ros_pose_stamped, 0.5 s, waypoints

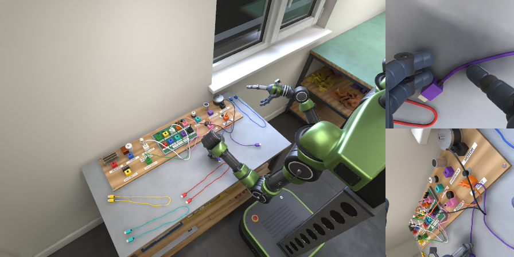R 564 -69 1026, 68 37 -63, -44 -47 -76, 126, tips 0 -75 146, 12 74 146, -12 74 146. L 482 269 816, 0 0 -100, 35 -94 0, 34, tips 0 26 144, 12 -24 145, -12 -25 146. Base. Camera -43 768 1995, 51 -33 -79, -57 -82 -2
right_pose: {position: {x: 0.5638, y: -0.0687, z: 1.0261}, orientation: {x: -0.818, y: 0.380, z: -0.257, w: 0.347}}
right_gripper: {position: 0.1261}
right_thumb: {thumb_x: 0.0000, thumb_y: -0.0753, thumb_z: 0.1455}
right_index: {index_x: 0.0115, index_y: 0.0735, index_z: 0.1464}
right_middle: {middle_x: -0.0115, middle_y: 0.0741, middle_z: 0.1465}
left_pose: {position: {x: 0.4820, y: 0.2689, z: 0.8157}, orientation: {x: -0.984, y: -0.178, z: 0.002, w: 0.000}}
left_gripper: {position: 0.0337}
left_thumb: {thumb_x: 0.0000, thumb_y: 0.0262, thumb_z: 0.1443}
left_index: {index_x: 0.0115, index_y: -0.0243, index_z: 0.1454}
left_middle: {middle_x: -0.0115, middle_y: -0.0249, middle_z: 0.1456}
base: {forward: 0.0000, left: 0.0000, turn_left: 0.000}

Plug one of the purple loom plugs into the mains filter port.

right_pose: {position: {x: 0.5639, y: -0.0687, z: 1.0258}, orientation: {x: -0.818, y: 0.380, z: -0.257, w: 0.347}}
right_thumb: {thumb_x: 0.0000, thumb_y: -0.0754, thumb_z: 0.1455}
right_index: {index_x: 0.0115, index_y: 0.0738, index_z: 0.1463}
right_middle: {middle_x: -0.0115, middle_y: 0.0738, middle_z: 0.1462}
left_pose: {position: {x: 0.4814, y: 0.2693, z: 0.8230}, orientation: {x: -0.984, y: -0.178, z: 0.002, w: 0.000}}
left_gripper: {position: 0.0471}
left_thumb: {thumb_x: 0.0000, thumb_y: 0.0325, thumb_z: 0.1458}
left_index: {index_x: 0.0115, index_y: -0.0295, index_z: 0.1464}
left_middle: {middle_x: -0.0115, middle_y: -0.0329, middle_z: 0.1473}
